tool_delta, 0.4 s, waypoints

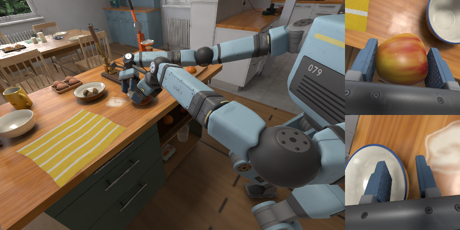R -251 432 724, -2 59 -81, -93 29 23, 38. L -142 357 555, -56 77 32, 50 0 87, 66. Camera 894, -3 65 76, 100 5 0

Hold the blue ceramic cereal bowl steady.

R494501508500500500500 L500500499500500500491
